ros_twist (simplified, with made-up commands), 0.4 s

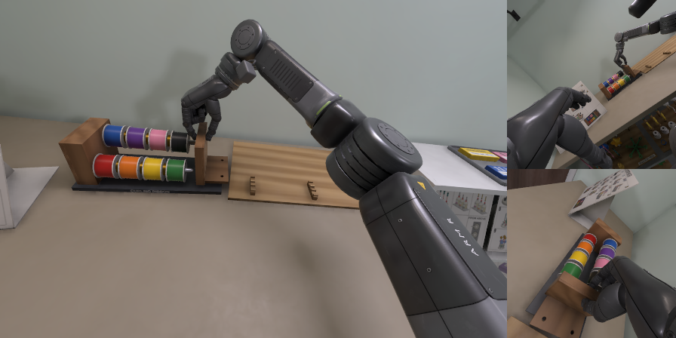R 696 -129 924, 0 -1 -100, 30 95 -1, 7, tips 15 30 124, 16 59 125, 7 46 62, -10 43 56, -22 41 51. L 200 331 1066, 45 -21 -87, -79 37 -50, 96, tips 15 12 123, 21 -106 124, 4 -106 125, -13 -107 122, -28 -104 102. Base. Head -24 20. Camera 239 -37 1173, 71 -39 -59, -39 -91 13

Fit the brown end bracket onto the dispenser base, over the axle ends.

right_twist: {linear: {x: 0.005, y: 0.011, z: -0.021}, angular: {x: 0.00, y: 0.00, z: -0.03}}
right_gripper: {position: 0.000}
right_thumb: {thumb_x: 0.000, thumb_y: 0.000, thumb_z: 0.000}
right_index: {index_x: 0.000, index_y: 0.000, index_z: 0.000}
right_middle: {middle_x: 0.000, middle_y: 0.000, middle_z: 0.000}
right_ring: {ring_x: 0.000, ring_y: 0.000, ring_z: 0.000}
right_little: {little_x: 0.000, little_y: 0.000, little_z: 0.000}
left_twist: {linear: {x: 0.000, y: 0.000, z: 0.000}, angular: {x: 0.00, y: 0.00, z: 0.00}}
left_gripper: {position: 0.096}
left_thumb: {thumb_x: 0.000, thumb_y: 0.000, thumb_z: 0.000}
left_index: {index_x: 0.000, index_y: 0.000, index_z: 0.000}
left_middle: {middle_x: 0.000, middle_y: 0.000, middle_z: 0.000}
left_ring: {ring_x: 0.000, ring_y: 0.000, ring_z: 0.000}
left_little: {little_x: 0.000, little_y: 0.000, little_z: 0.000}
cmd_vel: {linear: {x: 0.000, y: 0.000}, angular: {z: 0.000}}
head: {pan: 0.00, tilt: 0.00}
